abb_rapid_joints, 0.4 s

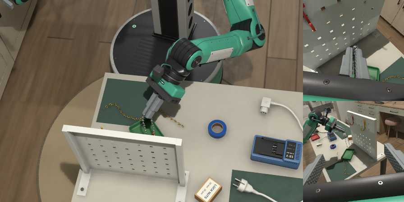R joints 53 24 1 88 -88 89 -36, 664 -237 1216, 32 93 -19, 95 -32 1, 110. L joints 46 31 -20 96 -132 76 -10, 741 261 1039, 71 -34 -61, -53 -84 -14, 5. Torso joints 607. Camera 1369 627 2332, -45 -25 -86, -35 93 -9
T_ROB_R: MoveAbsJ [53.0,23.9,0.9,88.4,-87.8,89.0,-35.8], vmax, fine, tool0;
T_ROB_R: g_MoveTo 110.0;
T_ROB_L: MoveAbsJ [46.2,31.1,-20.4,95.6,-132.3,76.0,-10.0], vmax, fine, tool0;
T_ROB_L: g_MoveTo 4.9;
Set_torso [607.4];

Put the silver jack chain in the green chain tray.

T_ROB_R: MoveAbsJ [53.1,23.9,0.9,88.4,-87.8,89.0,-35.7], vmax, fine, tool0;
T_ROB_L: MoveAbsJ [42.6,30.7,-20.0,95.3,-133.5,73.0,-11.4], vmax, fine, tool0;
T_ROB_L: g_MoveTo 0.0;
